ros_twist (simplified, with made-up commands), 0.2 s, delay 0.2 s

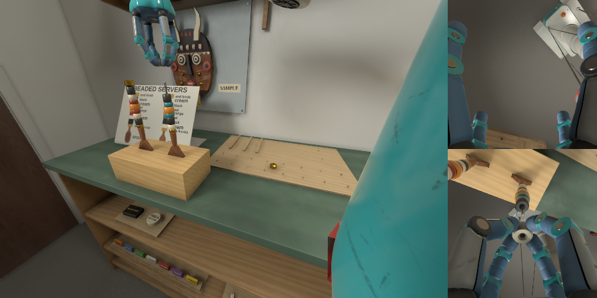R 510 -274 1136, -1 -1 -100, -100 4 1, 14, tips 0 -14 123, 14 0 123, 0 14 123, -14 0 123. L 455 161 1274, 0 0 -100, 0 -100 0, 126, tips 0 73 123, 73 0 123, 0 -73 123, -73 0 123. Base. Head -49 26. Camera 137 -69 1103, 59 -68 -44, -75 -66 0

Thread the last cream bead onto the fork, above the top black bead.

right_twist: {linear: {x: -0.005, y: 0.004, z: -0.024}, angular: {x: 0.00, y: 0.00, z: 0.00}}
right_gripper: {position: 0.001}
right_thumb: {thumb_x: 0.000, thumb_y: 0.000, thumb_z: 0.000}
right_index: {index_x: 0.000, index_y: 0.000, index_z: 0.000}
right_middle: {middle_x: 0.000, middle_y: 0.000, middle_z: 0.000}
right_ring: {ring_x: 0.000, ring_y: 0.000, ring_z: 0.000}
left_twist: {linear: {x: 0.000, y: 0.000, z: 0.000}, angular: {x: 0.00, y: 0.00, z: 0.00}}
left_gripper: {position: 0.126}
left_thumb: {thumb_x: 0.000, thumb_y: 0.000, thumb_z: 0.000}
left_index: {index_x: 0.000, index_y: 0.000, index_z: 0.000}
left_middle: {middle_x: 0.000, middle_y: 0.000, middle_z: 0.000}
left_ring: {ring_x: 0.000, ring_y: 0.000, ring_z: 0.000}
cmd_vel: {linear: {x: 0.000, y: 0.000}, angular: {z: 0.00}}
head: {pan: 0.00, tilt: 0.00}
